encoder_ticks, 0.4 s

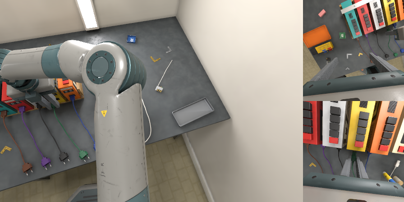R joints 112 4 -115 88 114 -69 62, 591 57 88, 0 0 -100, 22 -98 0, 18. L joints 112 55 -86 112 -70 105 -119, 513 305 251, 0 0 -100, 0 -100 0, 128. Torso joints 575. Camera 288 -272 729, 42 -11 -90, -10 -99 8
3323,2098,734,3055,3348,1265,2751,18,3323,2669,1065,3325,1256,3240,691,128,575

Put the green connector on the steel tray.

3350,2107,753,3062,3368,1240,2748,0,3323,2669,1065,3326,1256,3240,691,128,575
